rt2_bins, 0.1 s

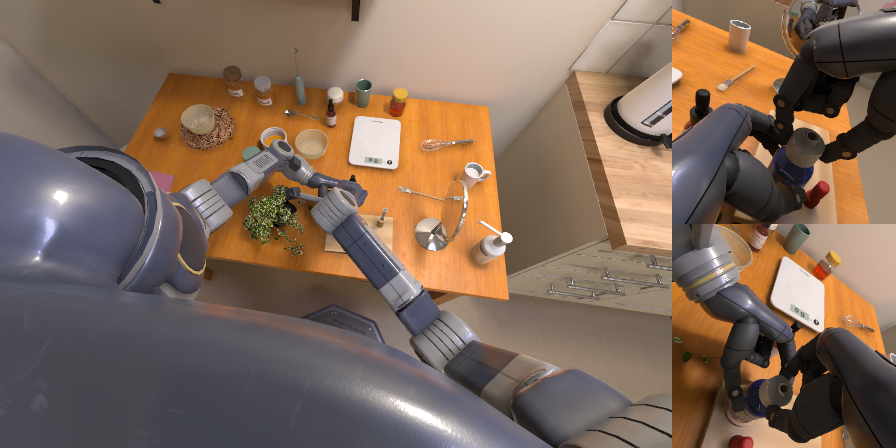R 411 137 120, 0 1 -100, 100 6 0, 15, tips 14 26 124, 15 66 125, 6 45 63, -10 43 56, -22 42 51. L 414 141 75, -60 -57 -56, -69 73 0, 38, tips 15 -19 124, 23 -71 125, 6 -72 125, -10 -43 56, -22 -42 50. Base. Head 22 66. Camera 88 24 783, 38 15 -91, 38 -93 0

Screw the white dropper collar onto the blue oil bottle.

0 128 128 128 128 128 109 255 128 128 128 128 128 128 128 128 128 128 128 128 128 128 128 128 128 128 128 128 128 195 128 128 128 128 128 128 128 128 128 128 128 128 128 128 128 128 128 128 128 128
